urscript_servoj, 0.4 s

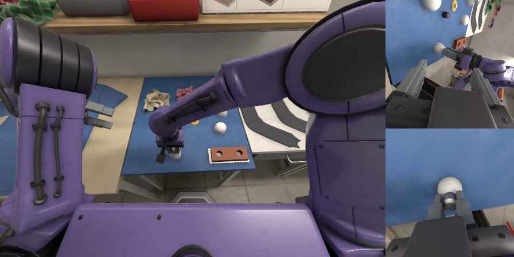R joints 143 -14 51 106 -17 -51 86, 339 80 56, 0 0 -100, 0 -100 0, 24. L joints 131 -13 -55 110 140 -159 -6, 400 305 191, 0 -86 -50, 0 -50 86, 80. Torso joints 624. Base. Head 0 57. Camera 120 0 566, 54 0 -84, 0 -100 0
servoj([2.4932, -0.2402, 0.8987, 1.8546, -0.3001, -0.8932, 1.5050]) # right
rq_move(190) # right
servoj([2.2855, -0.2220, -0.9598, 1.9253, 2.4420, -2.7809, -0.0960]) # left
rq_move(38) # left
set_torso([0.624])
set_base([0.000, 0.000, 0.0000])
set_head([0.0005, 1.0015])

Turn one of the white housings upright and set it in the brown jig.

servoj([2.5110, -0.2220, 0.9121, 1.8561, -0.2824, -0.9218, 1.5069]) # right
rq_move(203) # right
servoj([2.2908, -0.2250, -0.9460, 1.9347, 2.4518, -2.7848, -0.0892]) # left
set_base([0.000, 0.000, -0.0002])
set_head([0.0024, 1.0022])
